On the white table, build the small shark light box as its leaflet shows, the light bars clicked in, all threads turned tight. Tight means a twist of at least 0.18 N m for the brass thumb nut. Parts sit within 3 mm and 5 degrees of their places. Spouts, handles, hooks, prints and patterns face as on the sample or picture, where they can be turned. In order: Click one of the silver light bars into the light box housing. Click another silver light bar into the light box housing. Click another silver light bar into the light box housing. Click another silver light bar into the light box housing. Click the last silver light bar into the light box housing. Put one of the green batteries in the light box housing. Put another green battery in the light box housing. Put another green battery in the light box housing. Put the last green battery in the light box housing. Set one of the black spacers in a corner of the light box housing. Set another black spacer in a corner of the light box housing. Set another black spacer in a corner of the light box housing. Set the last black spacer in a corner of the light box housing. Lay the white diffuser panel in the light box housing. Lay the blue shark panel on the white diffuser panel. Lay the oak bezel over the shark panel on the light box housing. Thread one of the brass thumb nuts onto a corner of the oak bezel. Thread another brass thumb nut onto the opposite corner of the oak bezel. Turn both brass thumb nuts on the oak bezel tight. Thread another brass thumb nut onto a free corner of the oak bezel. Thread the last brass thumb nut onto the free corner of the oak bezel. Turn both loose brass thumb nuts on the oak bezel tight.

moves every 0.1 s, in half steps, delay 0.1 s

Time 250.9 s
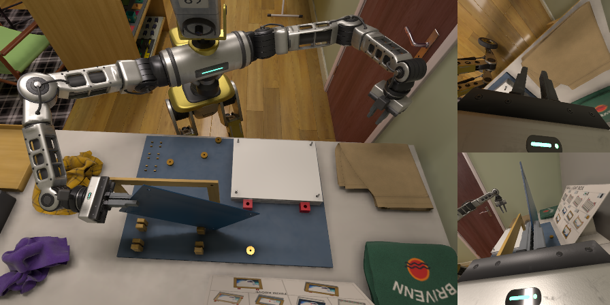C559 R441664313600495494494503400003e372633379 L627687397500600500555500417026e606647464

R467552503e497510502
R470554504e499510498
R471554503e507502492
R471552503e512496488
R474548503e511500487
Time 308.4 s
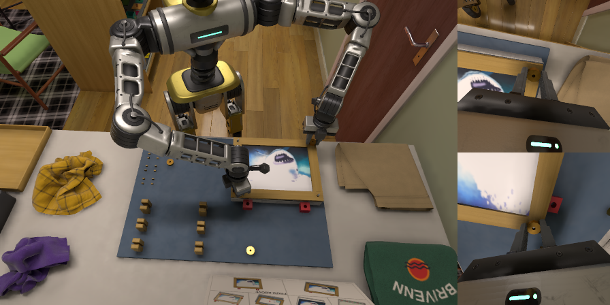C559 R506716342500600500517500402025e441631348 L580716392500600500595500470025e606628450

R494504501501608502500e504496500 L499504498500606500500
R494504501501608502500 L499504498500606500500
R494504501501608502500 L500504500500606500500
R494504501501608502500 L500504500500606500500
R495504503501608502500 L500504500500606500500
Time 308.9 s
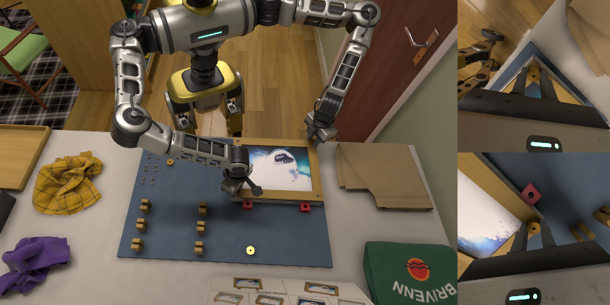C559 R506716342500600499428500431025e441630348 L580716392500600500528500404025e605628450

R495502503501608502500 L500504500498606501500e500492496
R495502503503608501500 L500502500498606501500
R497502502503608501500 L500502500500606500500
R497502502501608502500 L500502500500606500500
R497502502500608500500e504496500 L500502500498606501500
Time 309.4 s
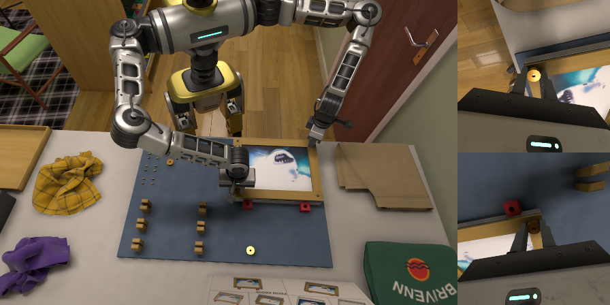C559 R506716342500600500401500512025e441630348 L580716392500600500444500417025e605626449

R497502502500608500500 L500502500498606501500
R497502502501606502500 L500502500500606500500
R497502502501606502500 L500502500500606500500e500492493
R498502501500598500500 L500502500500600500500
R498502501501562502500 L500502500500564500500
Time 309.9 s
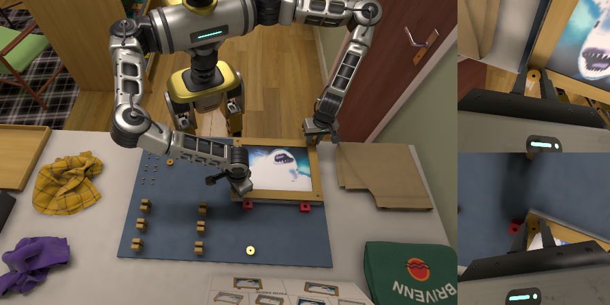C559 R506716342500600500455500589025e441630348 L580716392500600500400500500025e605625448

R498502501501524502500
hold
R498502501500492500510 L500502500500492500510
R498502501500452500509 L500502500500454500509
R500502500500412500500 L500502500500412500500
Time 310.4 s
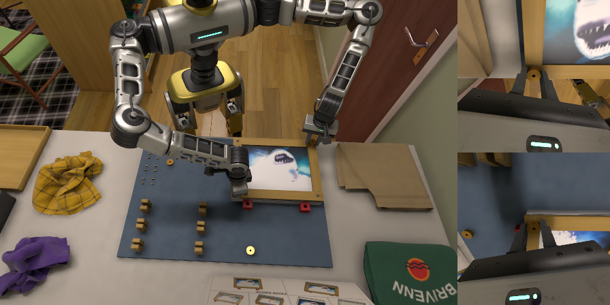C559 R505717343500600500480500598035e441630348 L579717392500600500403500526035e605625448

R502500499500392500500 L500500500500390500500
R500500500500386500500e504496500 L500500500500386500500e499500503
R500500500500386500500 L500500500500386500500
R500498500500386500500 L499500498500386500500
R500500500500386500500 L500500500500386500500
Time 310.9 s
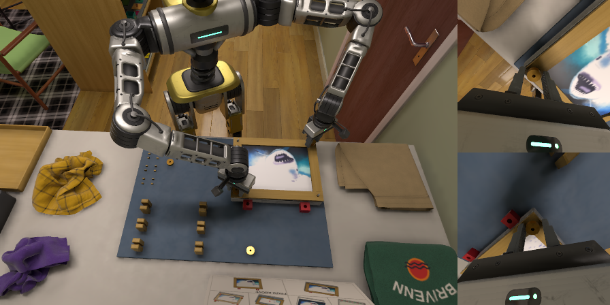C559 R505717343500600500409500541034e441630348 L579717392500600500422500437034e605626449

R500500500500388500500 L500500500500388500500e500500500
R500500500500388500500 L500500500500388500500
R500500500500386500500 L502500499500386500500
R500500500500386500500 L501502502500386500500
R500500500500386500500 L500500500500386500500
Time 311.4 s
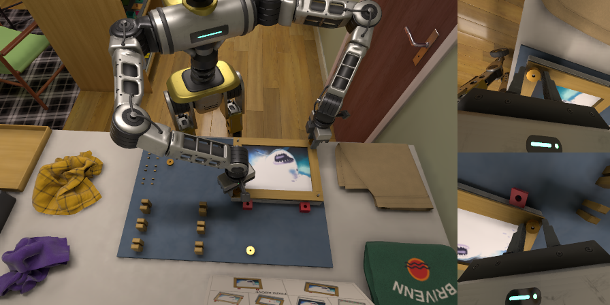C559 R505717343500600500425500434034e441630348 L580717392500600500526500403034e605628450

R500500500501386502500 L500500500500386500500e499504498
R500500500501388502500 L500500500500388500500
R502500499502388499500 L500500500500388500500
R500500500502386499500e500496500 L500500500500386500500
R500500500500386500500 L500500500500386500500
